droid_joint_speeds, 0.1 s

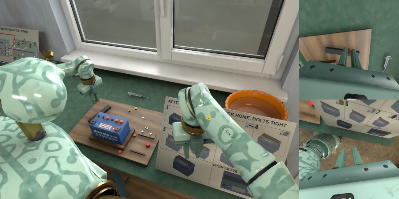R joints 129 64 -91 129 -112 123 -16, 402 -262 228, 0 -1 -100, 63 -77 1, 21. L joints 89 64 -73 109 -135 115 90, 502 332 86, 1 0 -100, 100 -10 1, 13. Torso joints 197. Base. Camera 56 -415 772, 57 49 -66, 60 -80 -8

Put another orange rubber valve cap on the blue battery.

[0.00, -0.01, 0.00, 0.00, 0.00, 0.00, 0.00, 0.81, 0.24, -0.16, 0.11, 0.58, 0.01, 0.48, 0.48, 0.89, 0.000, 0.000, 0.000, 0.00]
